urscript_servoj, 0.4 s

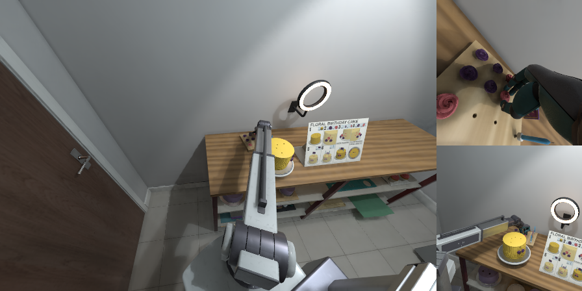R joints 44 83 210 1 -44 -25, 628 -553 888, -11 -23 -97, 91 -41 0, 20, tips 15 30 122, 24 66 123, 6 65 123, -8 31 75, -17 31 66. Torso joints 673. Base. Camera 25 131 1655, 62 -33 -71, -47 -88 0
servoj([0.7659, 1.4455, 0.210, 0.0154, -0.7629, -0.4360])
rq_move(199)
set_thumb([0.015, 0.030, 0.122])
set_index([0.024, 0.066, 0.123])
set_middle([0.006, 0.065, 0.123])
set_ring([-0.008, 0.031, 0.075])
set_little([-0.017, 0.031, 0.066])
set_torso([0.673])
set_base([0.000, 0.000, 0.0000])

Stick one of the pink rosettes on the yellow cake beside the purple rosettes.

servoj([0.7744, 1.4782, 0.206, 0.0535, -0.7939, -0.4510])
rq_move(241)
set_thumb([0.016, 0.038, 0.120])
set_index([0.023, 0.062, 0.122])
set_middle([0.006, 0.060, 0.122])
set_ring([-0.008, 0.029, 0.068])
set_little([-0.016, 0.031, 0.059])
set_base([0.000, 0.000, 0.0001])
